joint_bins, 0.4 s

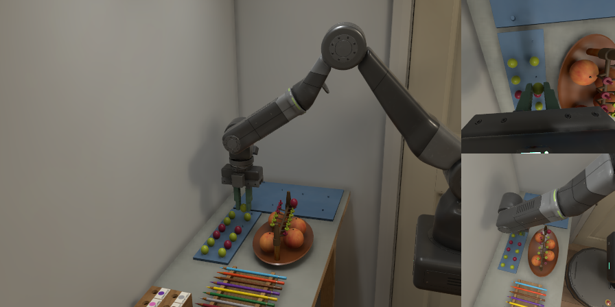R joints -8 52 72 0 56 97, 644 15 78, 0 0 -100, -100 -2 0, 20. Torso joints 457. Camera 183 1209 703, 36 -87 -34, -93 -37 -5

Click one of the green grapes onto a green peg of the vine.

126 91 162 128 130 120 1 128
